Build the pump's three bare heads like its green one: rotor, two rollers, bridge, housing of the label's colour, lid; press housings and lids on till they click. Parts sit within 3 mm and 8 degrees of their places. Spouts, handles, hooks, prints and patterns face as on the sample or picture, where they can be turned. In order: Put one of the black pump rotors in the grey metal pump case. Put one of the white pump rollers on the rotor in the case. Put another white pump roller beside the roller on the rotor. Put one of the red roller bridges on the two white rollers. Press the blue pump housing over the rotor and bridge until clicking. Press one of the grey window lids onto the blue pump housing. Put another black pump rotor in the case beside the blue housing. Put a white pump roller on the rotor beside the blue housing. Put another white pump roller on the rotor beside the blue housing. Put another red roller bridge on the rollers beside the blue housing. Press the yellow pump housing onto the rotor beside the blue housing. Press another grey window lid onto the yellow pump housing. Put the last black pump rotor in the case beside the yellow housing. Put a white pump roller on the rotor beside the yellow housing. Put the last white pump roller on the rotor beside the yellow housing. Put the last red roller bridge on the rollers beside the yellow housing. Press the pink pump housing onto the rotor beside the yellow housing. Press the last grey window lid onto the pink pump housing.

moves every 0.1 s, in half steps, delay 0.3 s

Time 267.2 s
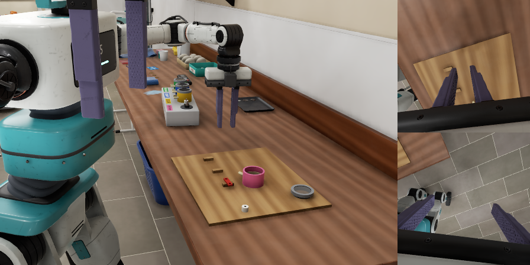C521 R475537379500600500477500403128e405494365 L523605539500600500599500513029e484544603

L511510392e562506416
L509510392e556504411
L509508392e548500411
L509510392
L509508390
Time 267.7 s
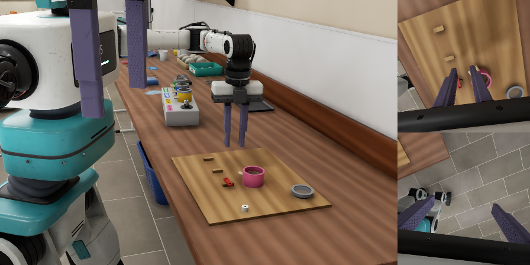C521 R475536379500600500477500403128e405494365 L526608508500600501599500513029e503546579

L507510390
L507510394
L508516402
L508524416
L507530448
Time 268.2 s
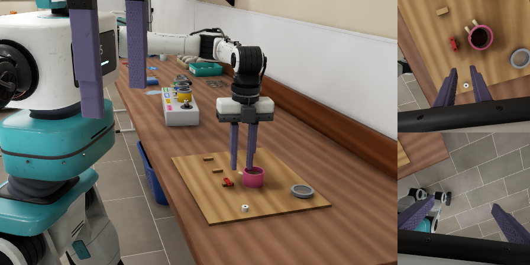C521 R475536379500600500477500403128e405494365 L528611478500600501599500513029e512547551

L504528482e500506482
L502516498
hold
hold
hold
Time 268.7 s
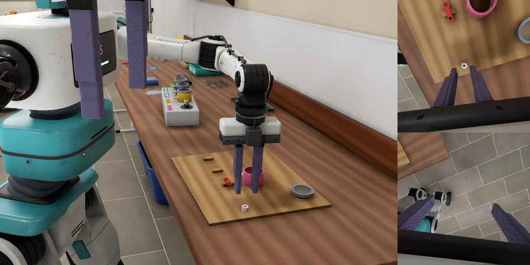C521 R475536379500600500477500403128e405494365 L529617466500600500599500513029e512549538

L500514500
L500528500
L500542500
L500550500
L500542500
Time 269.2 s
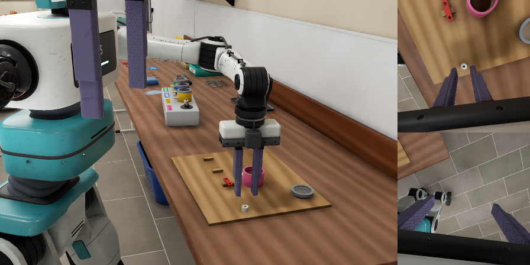C521 R475536379500600500477500403128e405494365 L529620465500600500599500513029e512551539

L500526500
L500512500
hold
hold
L500500500500500500472
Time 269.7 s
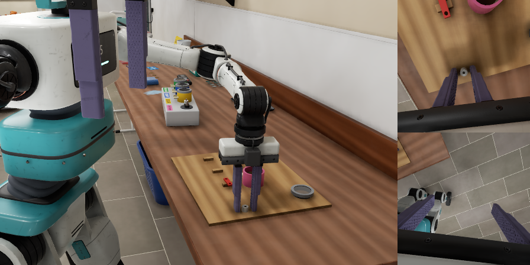C521 R475537379500600500477500403128e405494365 L529629465500600500599500513029e511556538

hold
hold
hold
hold
hold
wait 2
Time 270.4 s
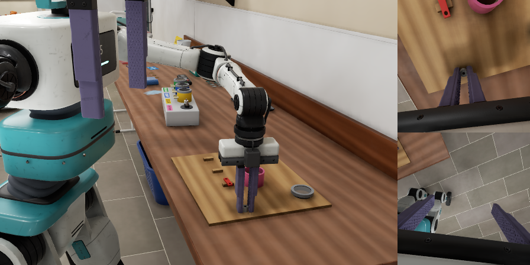C521 R475537379500600500477500403128e405494365 L529629466500600500599500513015e511556538

L500486500
L500470502
L500446510
L499430526
L495438556e503466556
L494456586e498474582
L493474602e488488600
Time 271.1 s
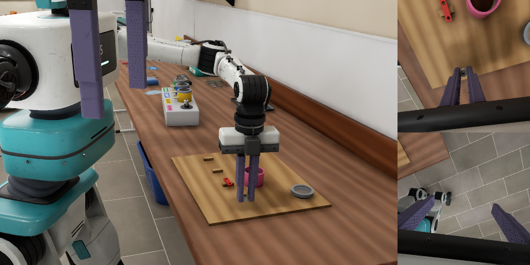C521 R475537379500600500477500403128e405494365 L529618468500600500599500513015e512551542

L493484606e480494601
L493488606e472492601
L491490606
L491488606
L493488606
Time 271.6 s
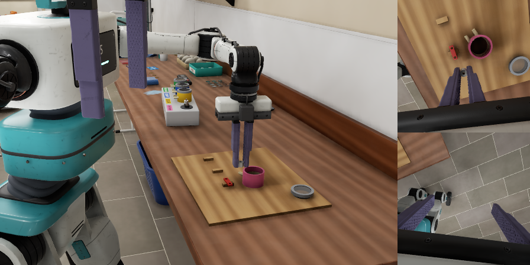C521 R475537379500600500477500403128e405494365 L528610495501600499599499513015e508547568

L493488606
L489488606
L485488606
L485488604
L481488605
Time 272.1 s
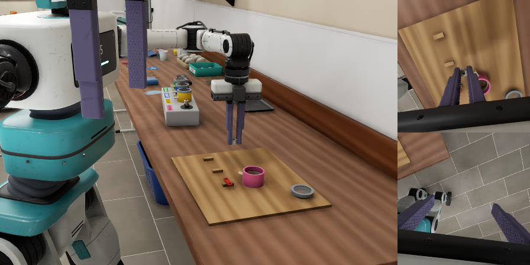C521 R475537379500600500477500403128e405494365 L525607525500600499599500513015e494545594

L477488603
L472486601
L469488603
L465488601
L462488599
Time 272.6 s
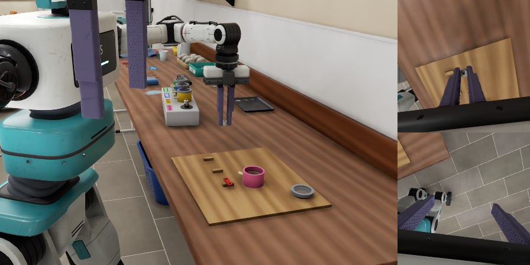C521 R475537379500600500477500403128e405494365 L519603554500600499599500513015e471543612

L458488597
L458488597e408496518
L458488597e414500510
L458488597e418502504
L456488599e422502500
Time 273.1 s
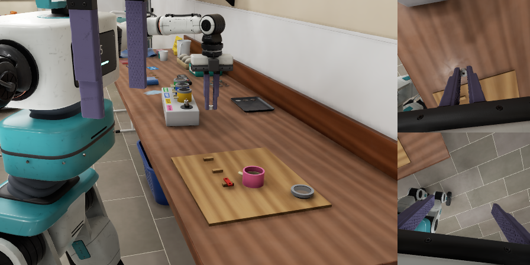C521 R475537379500600500477500403128e405494365 L508600585500600499599500513015e444540620

L456488597
L458488597
L458490597
L460498591
L466508577
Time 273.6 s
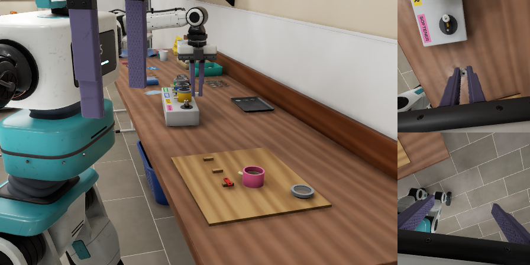C521 R475536379500600500477500403128e405494365 L497597609500600499599500513015e423540620

L481518546
L494524518e492506498
L500516504e498508500
L500504500
hold
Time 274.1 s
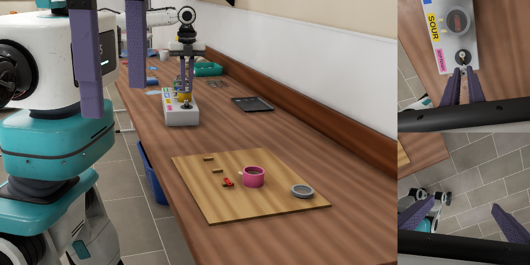C521 R475537379500600500477500403128e405494365 L490600626500600500599500513015e416540618

hold
L500510498
L500522498
L502532500
L502536500
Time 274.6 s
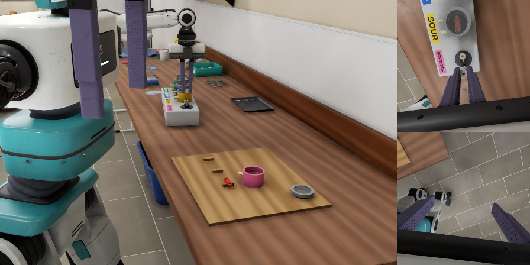C521 R475537379500600500477500403128e405494365 L490601626500600500599500513015e415540618

L500530500
L500522500
L500518500
L500516500
L500516500
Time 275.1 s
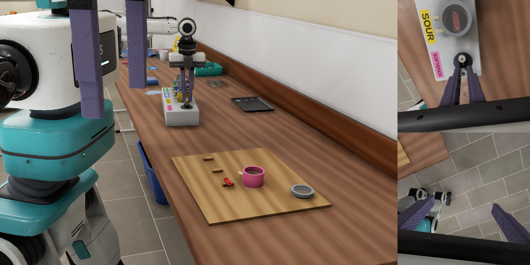C521 R475536379500600500477500403128e405494365 L490609626500600500599500513015e415540618

L500514500
hold
L500502500
hold
hold
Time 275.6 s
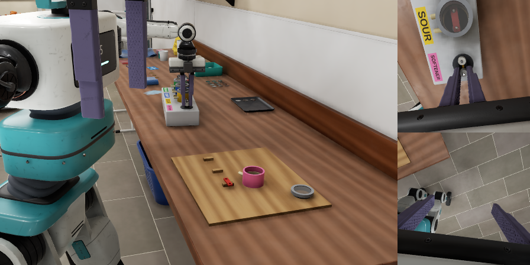C521 R475537379500600500477500403128e405494365 L490613626500600500599500513015e415540618

L500502500498500500510
hold
hold
hold
hold
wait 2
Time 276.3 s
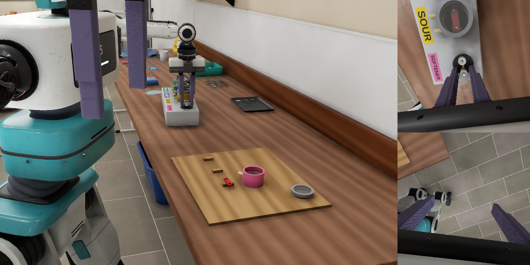C521 R475537379500600500477500403128e405494365 L490613626500600499599500513025e415540618

hold
L500486500
L502470498
L506448488e506506502
L513434472
L529450443500498500500
L542478415
L550496405500496502500
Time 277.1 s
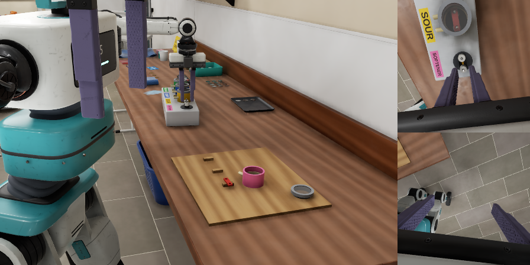C521 R475536379500600500477500403128e405494365 L492602623500600499599500513025e416541618

L550504403
L548508403500496500500
L548510403500496498500
L548512401498496500500
L546512401498496500500
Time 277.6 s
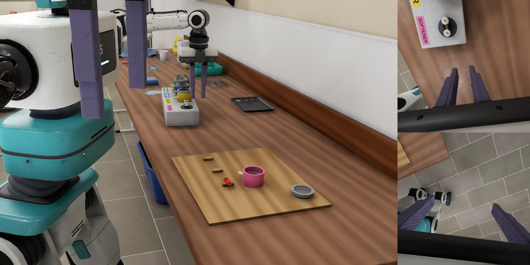C521 R475537379500600500477500403128e405494365 L503600600499600500599500516025e433540621

L542512401498494500500
L535512399
L529512395500496498500
L523512393500496498500
L517512394498496500500e587506460
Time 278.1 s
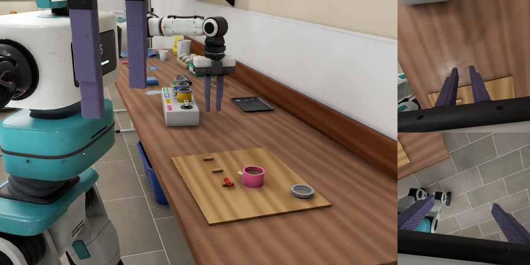C521 R475536379500600500477500403128e405494365 L515603572499600500598501520025e458541617

L513512394498496500500e583502454
L511510392500494498500
L505512392
L503512392498496500500
L503512392498496500500
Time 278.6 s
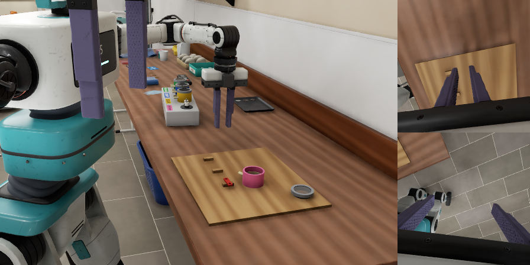C521 R475537379500600500477500403128e405494365 L520607542500600500597500524025e483543604

L503512392498496500500
L501512394498496500500e558506413
L502518404e546504421
L502526418e534512429
L503530450e519512456
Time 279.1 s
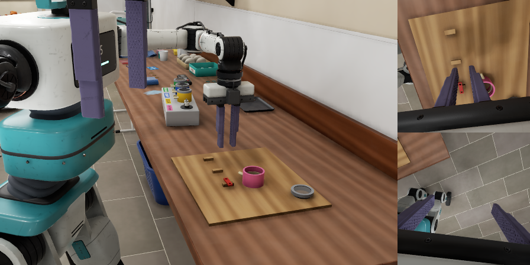C521 R475536379500600500477500403128e405494365 L521610509500600500596500529025e502546581

L502528480e506512484
L502516498
L500504500
hold
hold
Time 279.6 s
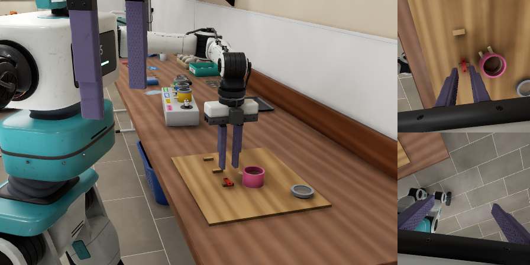C521 R475537379500600500477500403128e405494365 L521617497500600500596500529025e507549571

L500510502
L500522502
L500536500
L502542500
L500536500
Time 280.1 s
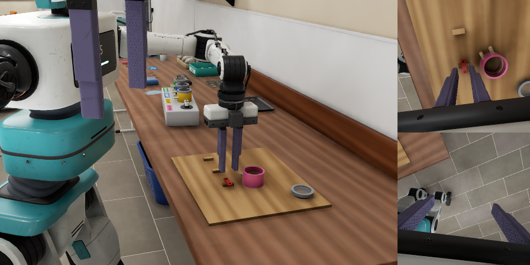C521 R475536379500600500477500403128e405494365 L521619497500600499596500529025e507550571

L500522500
L500510498
hold
hold
L500500502500500500483
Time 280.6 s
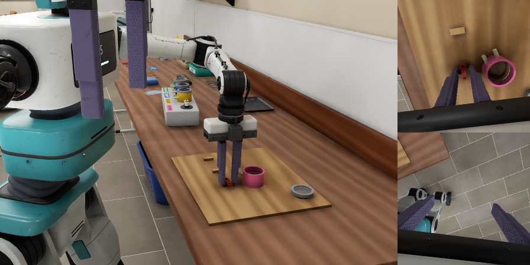C521 R475536379500600500477500403128e405494365 L521627497500600499596500529025e506554571

hold
hold
hold
hold
hold
L500500500500500500495
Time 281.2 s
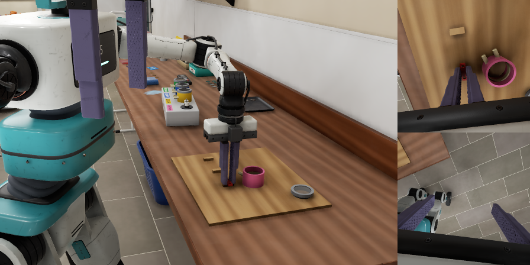C521 R475537379500600500477500403128e405494365 L521627497500600499596500529011e506554571

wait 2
L500486500
L500468502
L500446518
L499434540
L498446570
L496468596502502500500e456474583
L495480608502504502500
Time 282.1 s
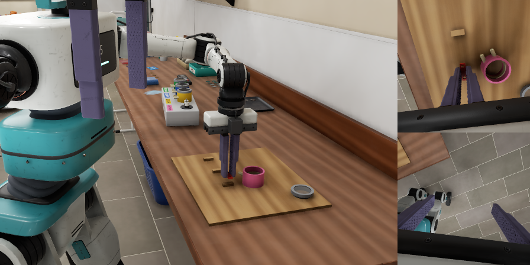C521 R475537379500600500477500403128e405494365 L521618500500600499596500529011e505549575

L495484610500504502500
L497486610500504500500
L497486610502504500500
L495486608502504500500
L491486608502504500500
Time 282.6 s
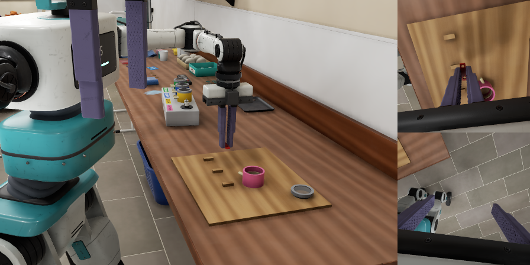C521 R475537379500600500477500403128e405494365 L520610527500600499597500526011e488545599

L487484608502504500500
L483484608500504502500
L479486607500504502500
L473486607502504500500
L467486605502504500500
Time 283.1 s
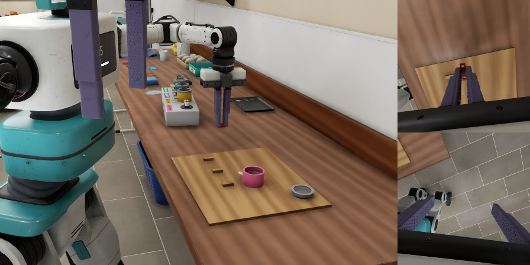C521 R475537379500600500477500403128e405494365 L518606558500600499598500522011e464543615

L463484603502504500500
L461484601500504500500
L456484599500504500500e420500504
L454486597502504500500e428504500
L452486597502504502500e432506498
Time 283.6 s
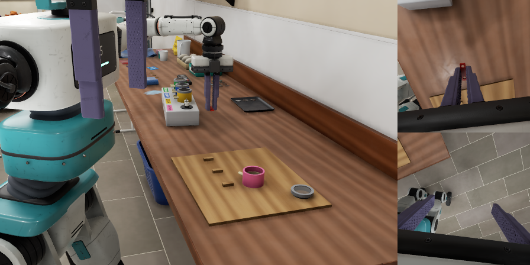C521 R475537379500600500477500403128e405494365 L509602587500600499598500518011e439540620

L452486599500504500500
L452488597500504500500
L454494591
L460502579
L475516549
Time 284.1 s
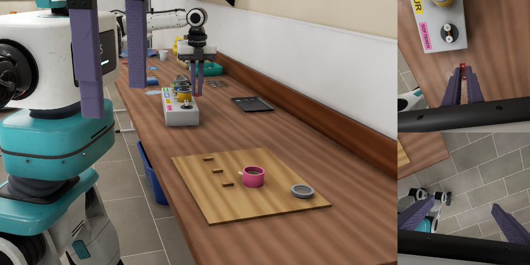C521 R475537379500600500477500403128e405494364 L495597617500600498599500514011e420541619

L491524520
L500516506
hold
hold
hold
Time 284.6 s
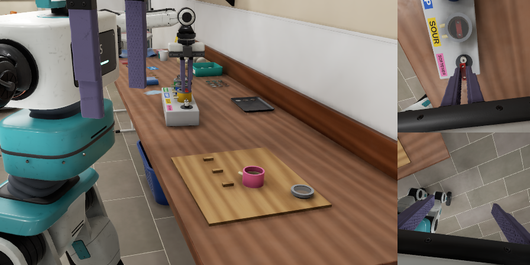C521 R475537379500600500477500403128e405494364 L489601629500600499599500514011e415540618

hold
L500510498
L500520498
L500530500
L502534500500502500500e498506500
L502530500e498506500
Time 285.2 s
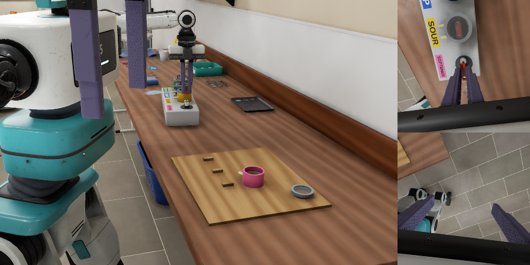C521 R475537379500600500477500403128e405494364 L489603629500600499599500514011e415540618

L500522500e500508502
L500516500e500504500
L500516500
L500514500
L500512500
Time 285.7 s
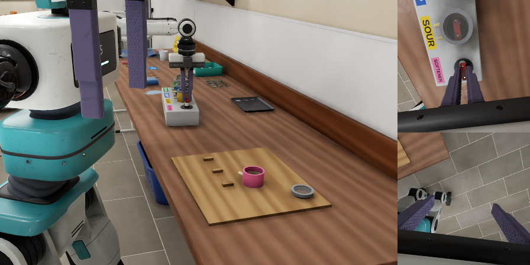C521 R475536379500600500477500403128e405494365 L490610629500600499599500513011e415542618

L500506500
L500502500
L500500500
hold
hold
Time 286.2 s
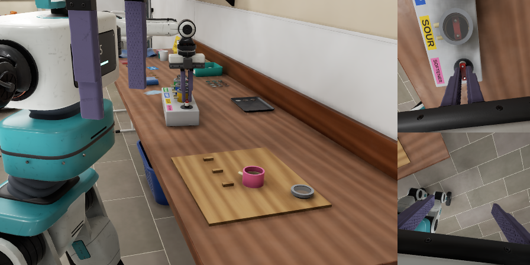C521 R475537379500600500477500403128e405494365 L490610629500600499599500513011e415541618

L500500500500500500510
L500500500500500500509
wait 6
L500488500
L502472496500500500540
L507456478500500500540
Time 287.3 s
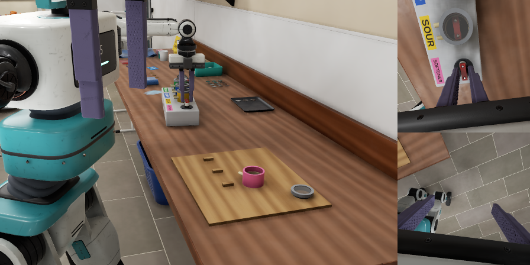C521 R475536379500600500477500403128e405494365 L490610629500600499599500513020e415541618

L517450456500500500540
L528468429500504500540
L536492407500508500533e538506509
L539506399500510500500
L539508399500512500500
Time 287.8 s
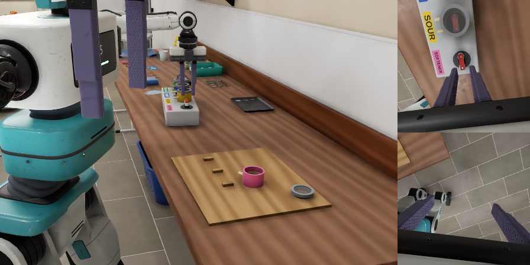C521 R475536379500600500477500403128e405494365 L492600622501600499599500513048e418540619

L539508399498514502500
L539506399498514500500
L539508399500514500500
L539508399500514500500
L539506399498514500500
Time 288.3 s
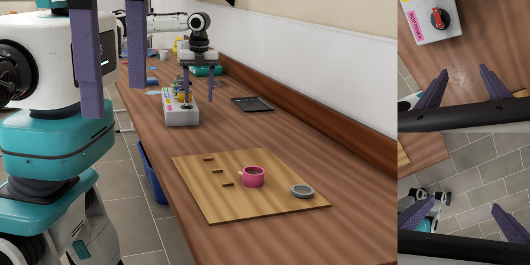C521 R475537379500600500477500403128e405494365 L503602594500600500600500501070e435540621

L540506401498514500500
L540508401498514498500
L540508401498514498500
L537506399500514500500
L539506399500514500500e597502448
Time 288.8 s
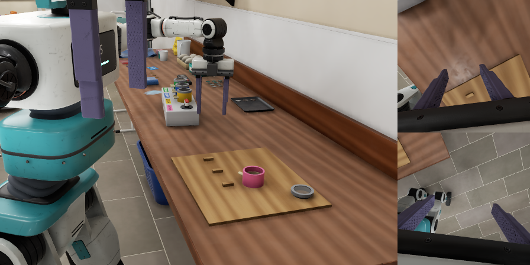C521 R475536379500600500477500403128e405494365 L514604566499600500599501488070e462542616

L539508399498514498500e589498440
L540506401498514498500e582500434
L540506401500514500500
L539506399500514500500
L537508399498512498500
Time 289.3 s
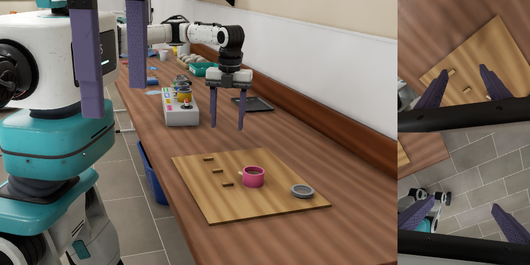C521 R475537379500600500477500403128e405494365 L524606538500600500597500475070e488543600

L538508401498510498500
L536516409500508498500
L530524423500506498500
L519528454e517504460
L508526484e506502486
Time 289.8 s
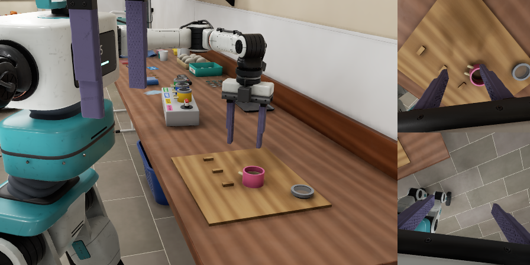C521 R475536379500600500477500403128e405494365 L535608510499600500593501464070e505545575

L502516498e500504500
Le498506504
hold
hold
L500508500
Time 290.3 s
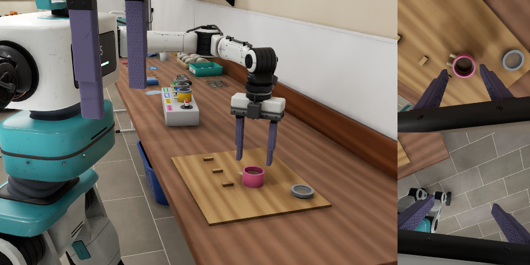C521 R475536379500600500477500403128e405494365 L538614501500600500592500462070e508546570

L500520500
L502534500
L502542500
L500534500
L500522500
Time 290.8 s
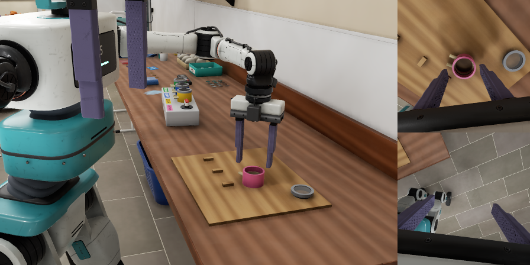C521 R475537379500600500477500403128e405494365 L538617501500600500592500462070e507548570

L500510502
hold
hold
L500500498500500500460
L500500498500500500460
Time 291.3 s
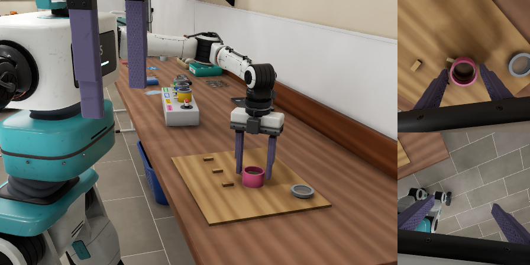C521 R475537379500600500477500403128e405494365 L538623501500600500592500462070e507551569

L500500500500500500460
hold
L500500500500500500460
L500500500500500500490
L500500500500500500490
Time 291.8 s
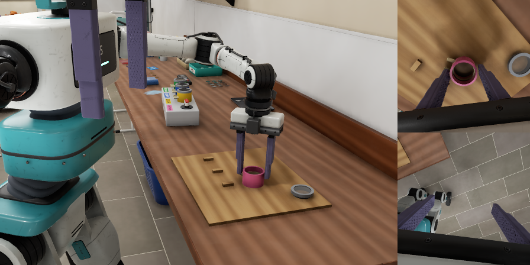C521 R475537379500600500477500403128e405494365 L538623501500600500592500462057e507551569

L500500500500500500490
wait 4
L500486500
L498468502
L496442512500498500500
L491428528500496502500
L477438557500492502500e475468559
L466458585500486500500
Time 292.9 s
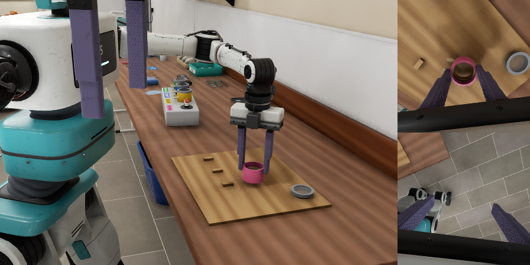C521 R475537379500600500477500403128e405494365 L538616502500600500593500463056e507548571

L460474599500478500500
L459484603500474502500
L459486603500474502500
L459486603502472502500
L461486603502472502500
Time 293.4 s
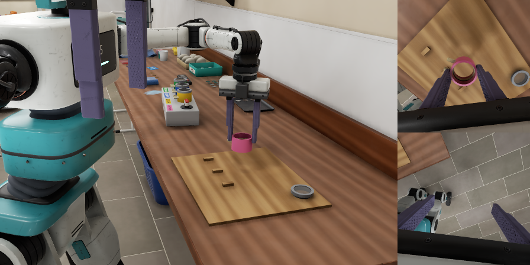C521 R475537379500600500477500403128e405494365 L529605525501600499597499478056e495543592

L461488603502472502500
L461488603500472502500
L461486603500472502500
L461486603502474502500
L459486601502474500500
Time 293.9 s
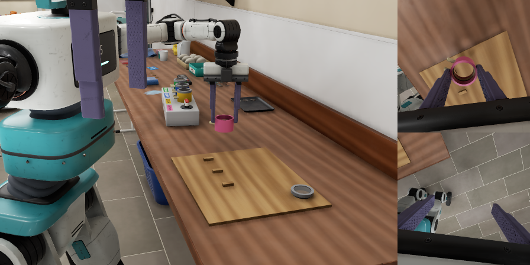C521 R475537379500600500477500403128e405494365 L518601554500600499600500505056e471542612

L459486601500472500500
L461486603500472502500e408502516
L461486603502472502500e416506510
L461486601502474500500e422506504
L461486603502474500500e428504498
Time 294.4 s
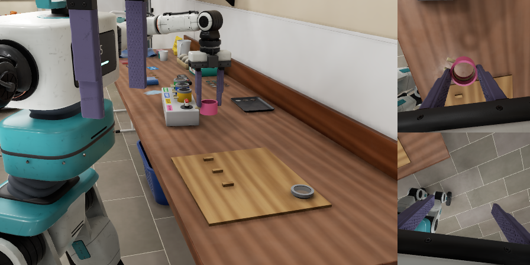C521 R475537379500600500477500403128e405494365 L506597585500600499594500533056e443541620

L461486603502472500500e436504496
L461486603502474500500e446500493
Re500500500 L461488601500478502500e452484491
L462494595500486502500e462482493
L468504583502492500500
